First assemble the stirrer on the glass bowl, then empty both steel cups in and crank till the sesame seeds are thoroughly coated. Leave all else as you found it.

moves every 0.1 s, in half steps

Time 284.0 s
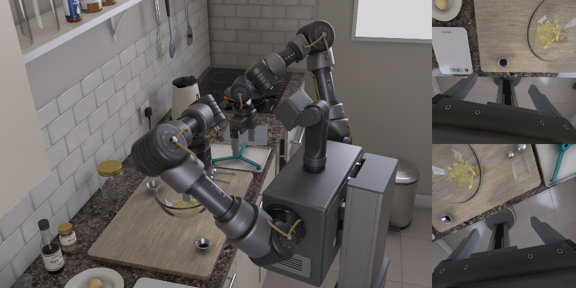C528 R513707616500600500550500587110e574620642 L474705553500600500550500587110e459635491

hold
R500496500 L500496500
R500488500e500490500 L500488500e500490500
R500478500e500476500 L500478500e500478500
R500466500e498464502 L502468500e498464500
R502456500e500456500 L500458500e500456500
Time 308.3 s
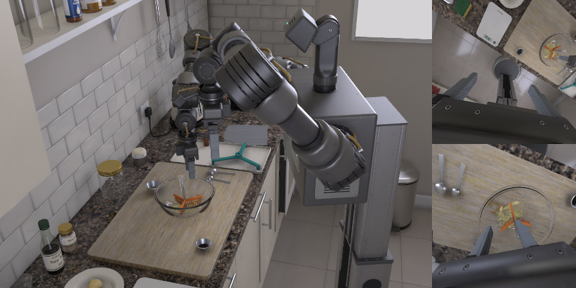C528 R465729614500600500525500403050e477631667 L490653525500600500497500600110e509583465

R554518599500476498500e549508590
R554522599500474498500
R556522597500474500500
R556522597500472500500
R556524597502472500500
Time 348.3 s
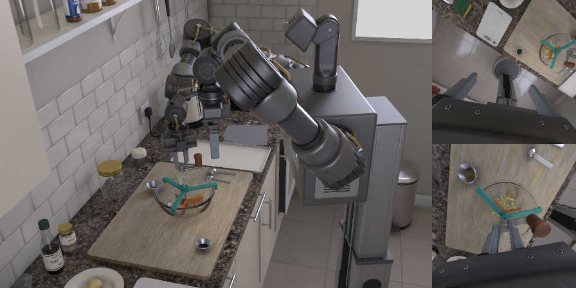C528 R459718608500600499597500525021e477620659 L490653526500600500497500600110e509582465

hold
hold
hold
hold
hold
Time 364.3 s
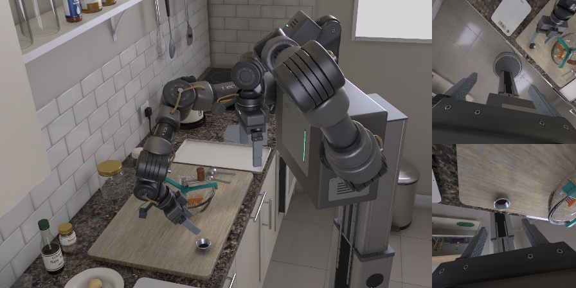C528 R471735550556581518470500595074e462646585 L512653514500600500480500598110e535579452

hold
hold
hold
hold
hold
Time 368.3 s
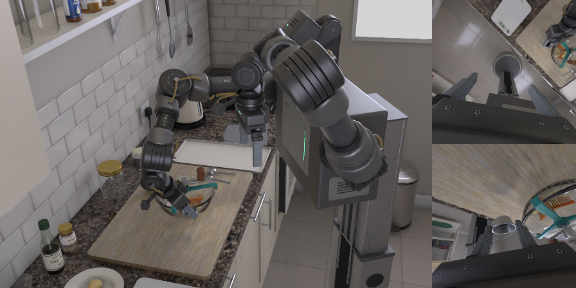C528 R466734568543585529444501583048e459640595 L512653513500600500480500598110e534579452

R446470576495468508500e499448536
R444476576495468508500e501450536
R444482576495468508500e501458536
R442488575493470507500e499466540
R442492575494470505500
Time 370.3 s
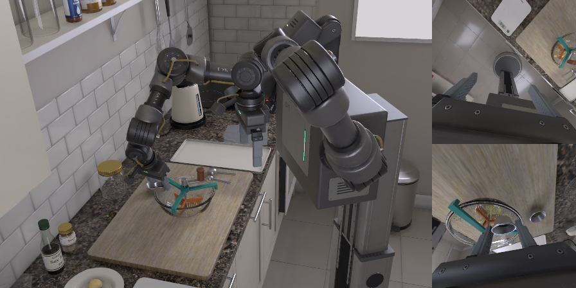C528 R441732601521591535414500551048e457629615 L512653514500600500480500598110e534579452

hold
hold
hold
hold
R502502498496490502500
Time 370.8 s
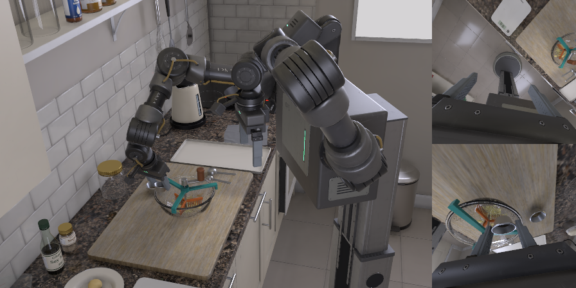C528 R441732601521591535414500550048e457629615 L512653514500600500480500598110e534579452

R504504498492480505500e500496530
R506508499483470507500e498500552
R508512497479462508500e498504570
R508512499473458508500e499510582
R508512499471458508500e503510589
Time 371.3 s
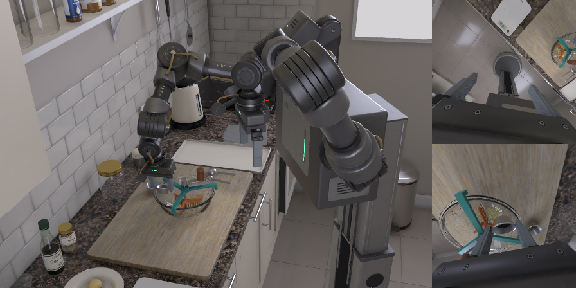C528 R443735600506597523403501523048e457630628 L512653514500600500480500598110e535579452

R508508499465462505500e508522603
R506508499461468505500e515528614
R504506502457480505500
R502504504458492503500
R502502504462498503500
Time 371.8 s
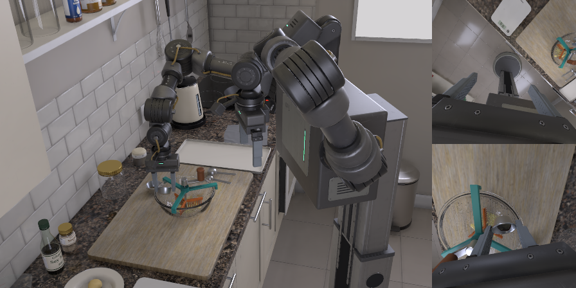C528 R443736601500600490400500504048e461636655 L512653514500600500480500598110e534579452

R500502502468500501500
R500504500472500502500
R500504500474500500500
R500504502472500500500
R502502504472500500500
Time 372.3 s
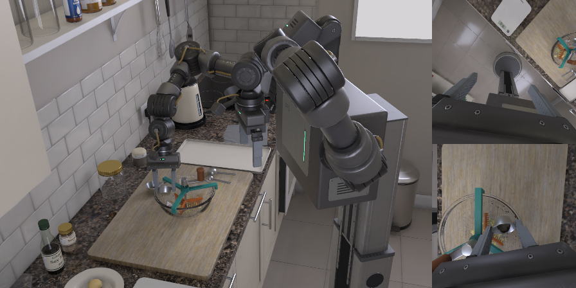C528 R443737601499594467400500504048e469643672 L512653513500600500480500598110e535579452

R502502504472500502500
R502500504474500502500
R500498502474500502500
R500498502474500502500
R500498502472500502500
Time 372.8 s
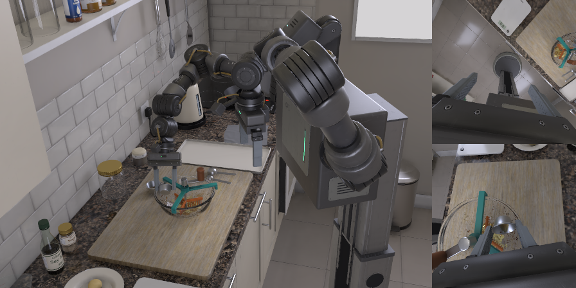C528 R443737602498584446400500504048e477650684 L512653514500600500480500598110e534579452

R502498504472500500500
R502498504472500502500e529520533
R500498504472500502500
R500498504474500502500
R502498504474500500500
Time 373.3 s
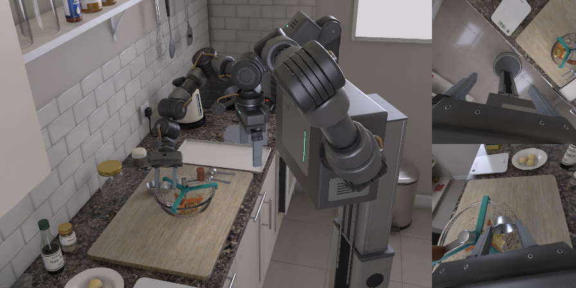C528 R443736603497569428400500504048e484655692 L512653514500600500480500598110e535579452

R500498504474500500500
R500498504472500502500
R500498504474500502500
R502498504476500502500
hold
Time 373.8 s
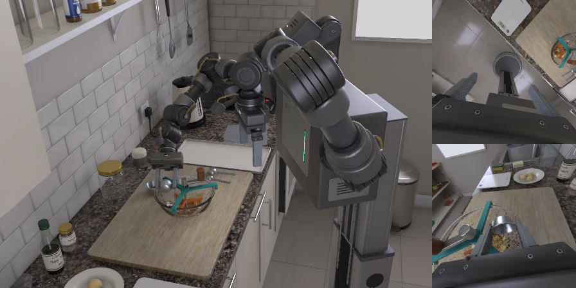C528 R444736604497552415400500504048e489662696 L512653514500600500480500598110e535579452

R502500502494500500500
hold
hold
hold
hold
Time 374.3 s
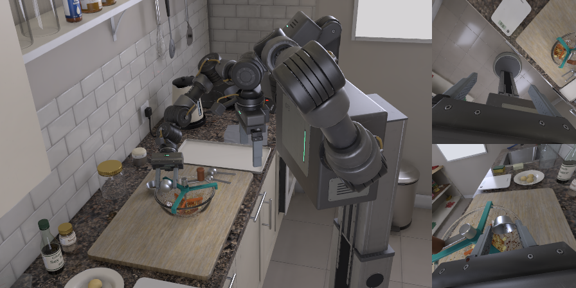C528 R444736604497551414400500504048e489663696 L512653514500600500480500598110e535579452

hold
hold
hold
hold
hold
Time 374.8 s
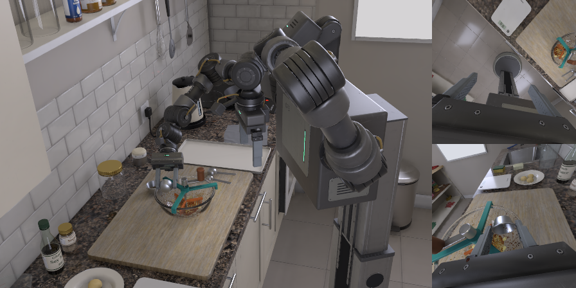C528 R444736604497551414400500504048e489662696 L512653514500600500480500598110e535579452

hold
hold
hold
hold
hold
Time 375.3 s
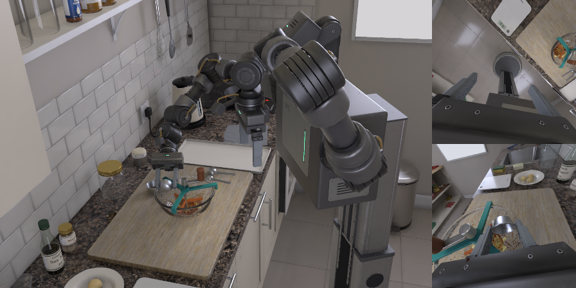C528 R444736604497551414400500504048e489662696 L512653514500600500480500598110e535579452

hold
hold
hold
hold
hold
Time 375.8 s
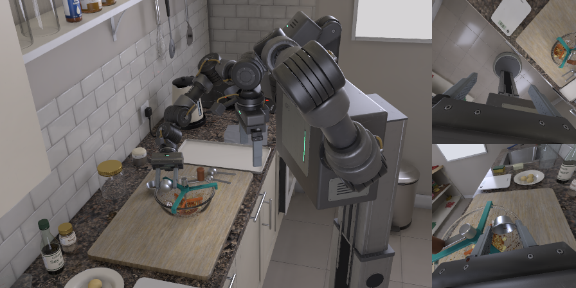C528 R444736604497551414400500504048e489662696 L512653514500600500480500598110e535579452

hold
hold
hold
hold
hold
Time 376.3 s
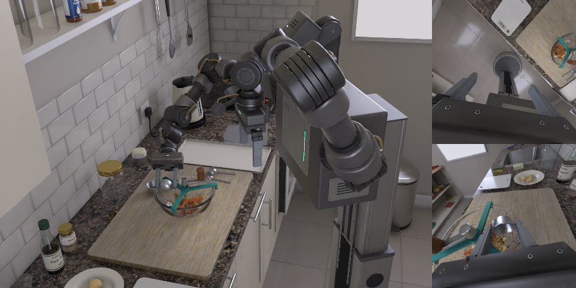C528 R444736604497551414400500504048e489662696 L512653514500600500480500598110e535579452

hold
hold
hold
hold
hold
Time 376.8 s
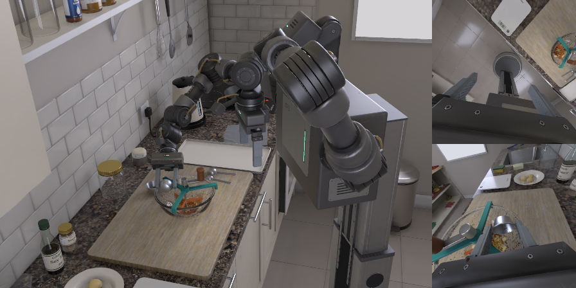C528 R444736604497551414400500504048e489662696 L512653514500600500480500598110e535579452

hold
hold
hold
hold
hold
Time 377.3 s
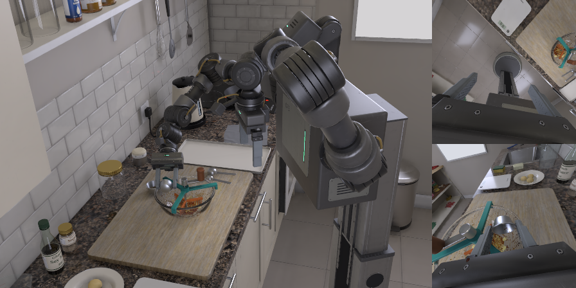C528 R444736604497551414400500504048e489662696 L512653514500600500480500598110e535579452

hold
R500500496514500499500
R499502492528500498500
R499502488546500498500
R501504488560500497500e444442453
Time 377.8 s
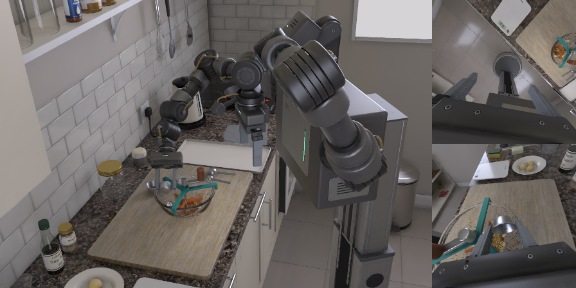C528 R444737603498569427400501504048e486658694 L512653514500600500480500598110e535579452

R501504488570500498500e426426424
R499502490576500498500
R499500492579500496500
R499494494581500497500
R496492496579504496500
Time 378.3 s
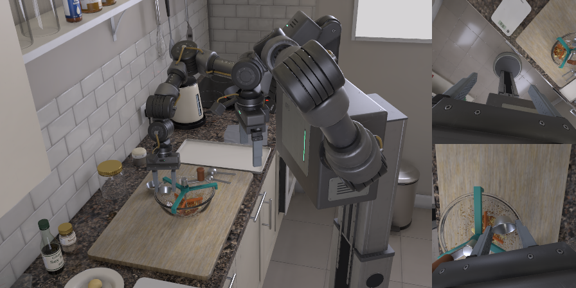C528 R443737601500598483400501504048e466640667 L512653514500600500480500598110e535579452

R496488496575510496500e439444310
R494488498567528493500
R492486499557546491500
R490484501547560488500e487496368
R494482500537562487500e497492385
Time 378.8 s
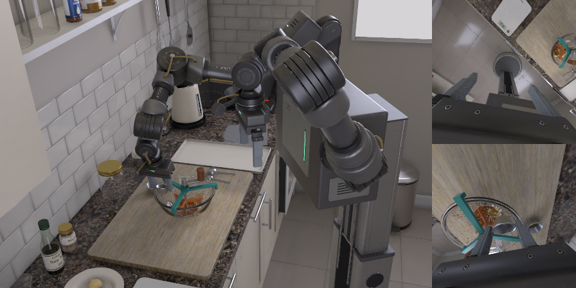C528 R442733600513594530407501537048e456633628 L512653513500600500480500598110e535579452

R516482473525552490500e504486398
R543482441517540493500e507494418
R563484417511534493500e510494425
R574490408509534493500e512498429
R574496404507536493500e512506433
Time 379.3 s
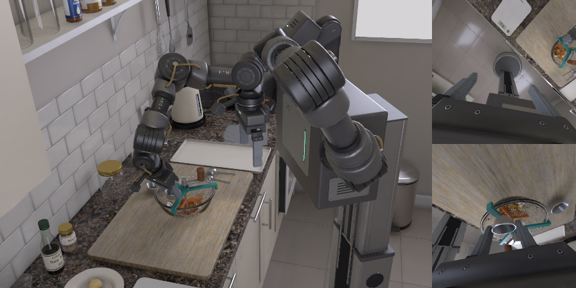C528 R452730586529589535423500564048e458631606 L512653514500600500480500598110e535579452

R574504404507538493500e511514439
R572516406505538490500e509528445
R570526407505538490500e506544450
R568542411505538490500e501562460
R561556419505538490500
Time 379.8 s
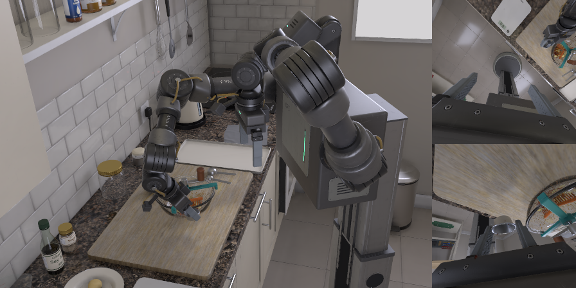C528 R471736561547584527450500587048e460640592 L512653514500600500480500598110e535579452

R550576434503534492500
R536588451503530492500
R520584472500524494500
R509570487500518496500
R502548496
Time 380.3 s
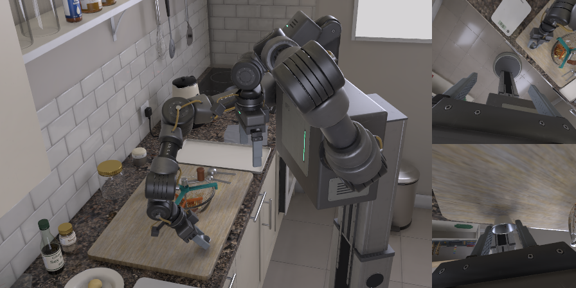C528 R478753552556581518469500595048e461660587 L512653513500600500480500598110e535579452

R502532500
hold
R502506500500500500526
R500500500
hold
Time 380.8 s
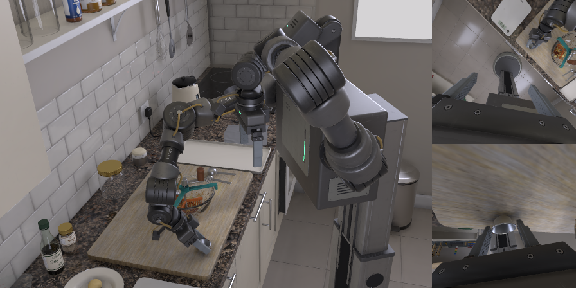C528 R478758552557581517471500596061e462664586 L512653513500600500480500598110e535579452

hold
hold
hold
hold
hold
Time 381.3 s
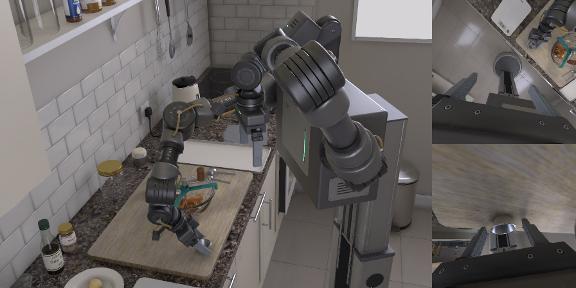C528 R478758552557581517471500596074e462664586 L512653513500600500480500598110e535579452

hold
hold
hold
hold
hold
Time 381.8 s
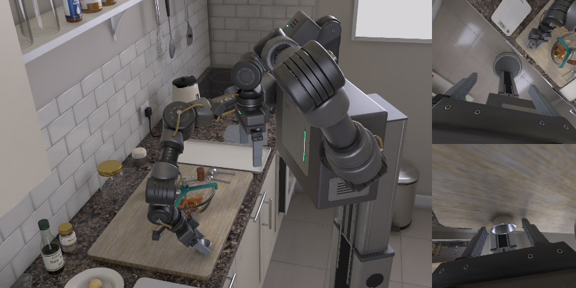C528 R478758552557581517471500596074e462664586 L512653514500600500480500598110e535579452

hold
hold
hold
hold
hold
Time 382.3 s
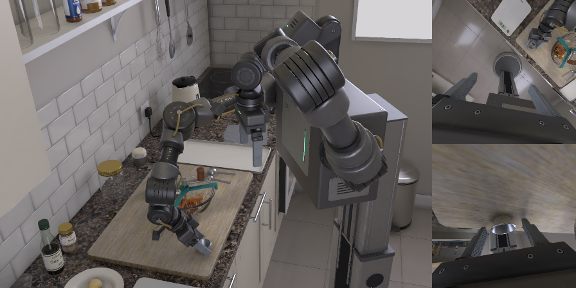C528 R478758552557581517471500596074e462664586 L512653514500600500480500598110e535579452

hold
hold
hold
hold
hold
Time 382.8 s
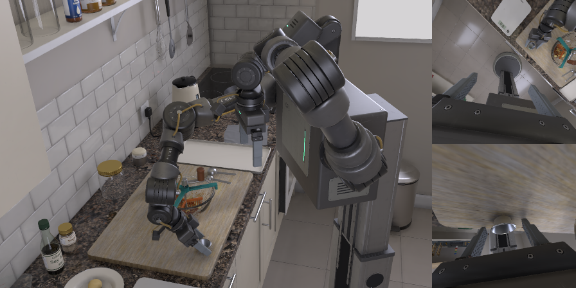C528 R478758552557581517471500596074e462664586 L512653514500600500480500598110e535579452

hold
hold
hold
hold
hold
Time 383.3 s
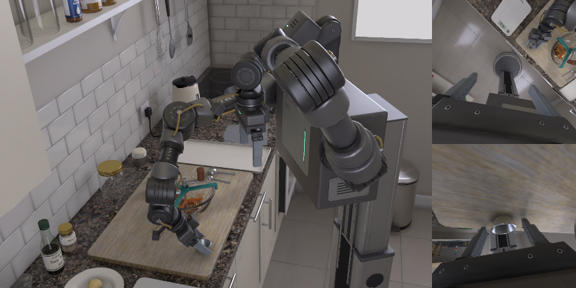C528 R478758552557581517471500596074e462664586 L512653514500600500480500598110e535579452

hold
hold
hold
hold
hold
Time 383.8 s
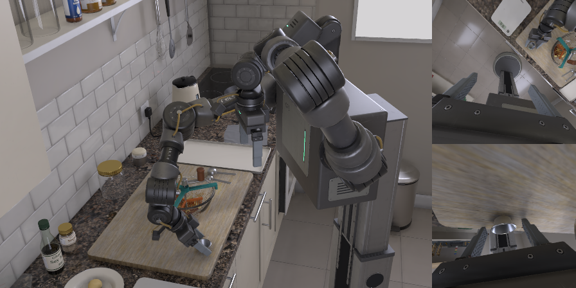C528 R478758552557581517471500596074e462664586 L512653514500600500480500598110e535579452

hold
hold
hold
hold
hold
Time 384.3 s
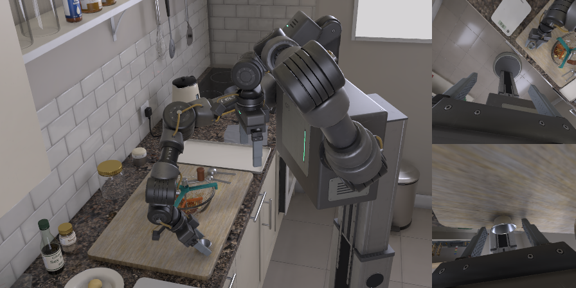C528 R478758552557581517471500596074e462664586 L512653514500600500480500598110e535579452

hold
hold
hold
hold
hold
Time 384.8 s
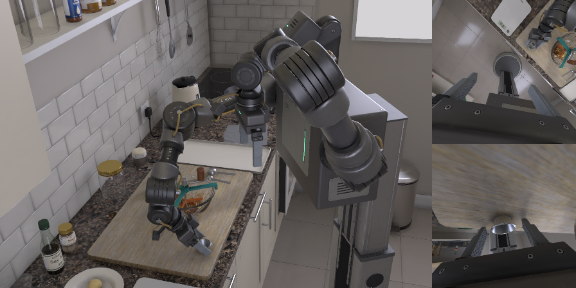C528 R478758552557581517471500596074e462664586 L512653514500600500480500598110e535579452

hold
hold
hold
hold
hold
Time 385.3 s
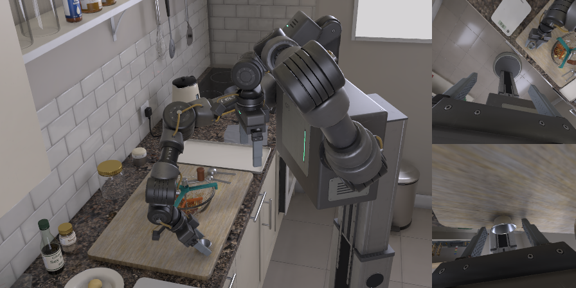C528 R478758552557581517471500596074e462664586 L512653514500600500480500598110e535579452

hold
hold
hold
hold
hold
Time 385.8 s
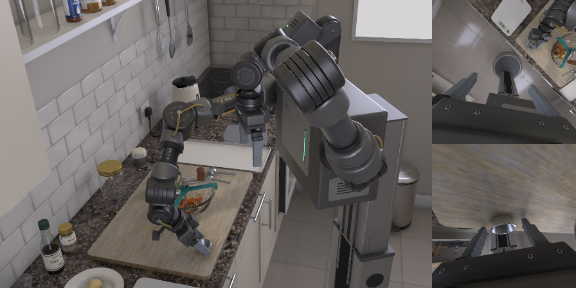C528 R478758552557581517471500596074e462664586 L512653514500600500480500598110e535579452

hold
hold
hold
hold
hold
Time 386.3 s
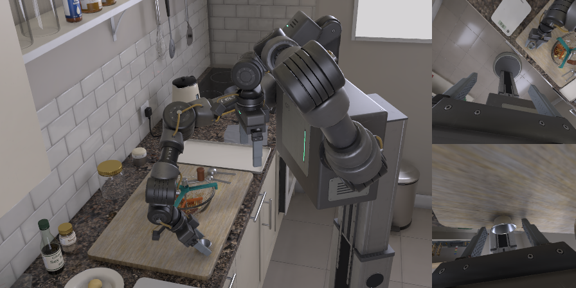C528 R478758552557581517471500596074e462664586 L512653514500600500480500598110e535579452

R490476497
R478450494500500502510
R467420491500496502500
R460404497498488504500
R460406525493460515500
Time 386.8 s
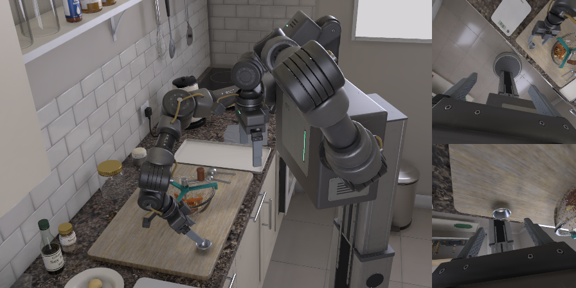C528 R471742551553582519465501594084e462653585 L512653513500600500480500598110e535579452

R461420557486432527500
R462438577479412532500e493384560
R459454581473406530500e496392576
R462466575468404523500e497408590
R464474567466404517500e495428604
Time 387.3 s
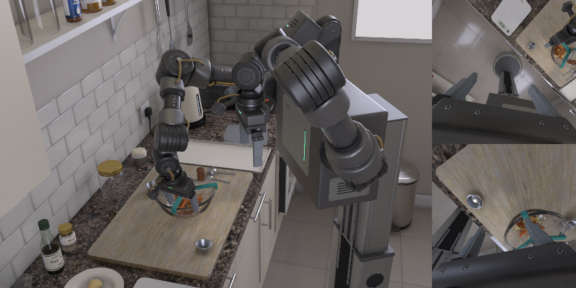C528 R461729569512596524410501543084e461627600 L512653514500600500480500598110e535579452

R469478564465402511500e499444614
R471482560467402505500
R475482560472400500500e499490632
R477484560478400496500e502502627
R477486562486396495500e505512611
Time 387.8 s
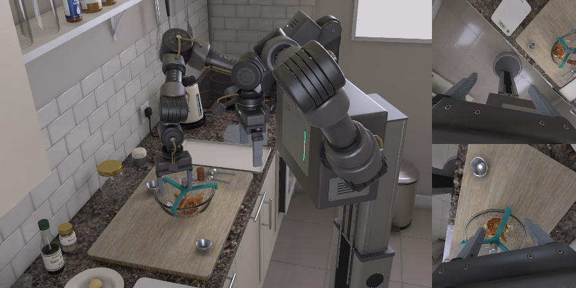C528 R454724584499600502408500460084e460619630 L512653514500600500480500598110e535579452

R477490564494396496500e509512591
R477492564498394498500e512510575
R477492564500394500500e512512569
R477492564500394500500
R476494566502394500500e515512561
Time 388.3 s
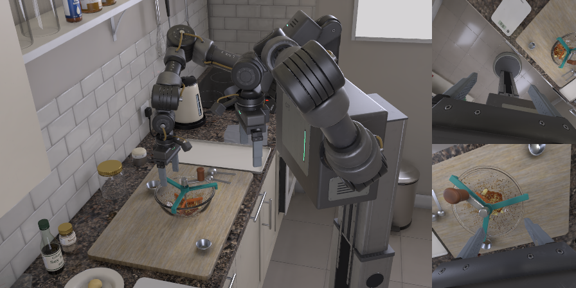C528 R449722600500600500475500403084e463622650 L512653513500600500480500598110e534579452

R474498570500394502500e519514564
R474500570500396506500e522516568
R472502570495396516500e533526587
R470502566490400525500e547534606
R468506566479404534500e571546632
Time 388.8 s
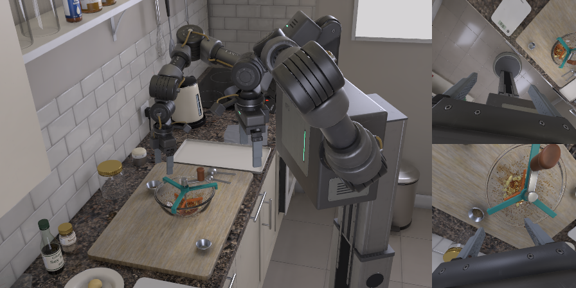C528 R441722617490599492558499419084e471627670 L512653513500600500480500598110e534579452

R469508564467408537500e594560644
R471512562453414538500e616580648
R473514560443420535500e618596626
R473520562431430530500
R473524562426440526500
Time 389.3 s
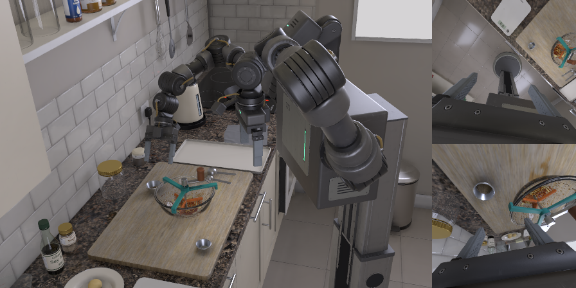C528 R435726632486578439597498474084e495646701 L513653514500600500480500598110e535579452

R473530556430462520500
R476538548439484515500
R480544545445498510500
R487556539455500506500
R492570529465500505500
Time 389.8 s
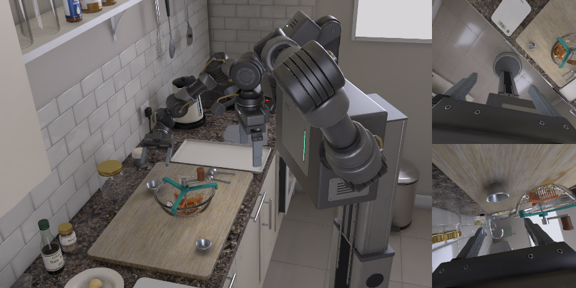C528 R429737644488540409599500487084e497664702 L512653514500600500480500598110e535579452

R497568516480500502500
R498552504
R498526498
R500510496
hold
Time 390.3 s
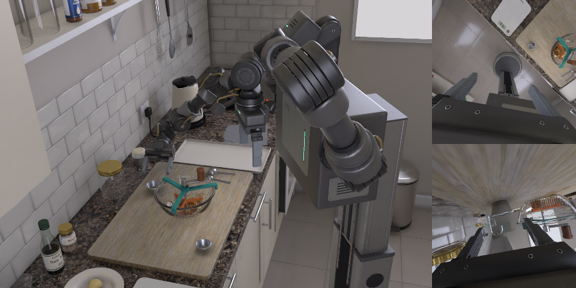C528 R429746646487535407599500486084e495677697 L512653513500600500480500598110e535579452

hold
hold
hold
hold
hold
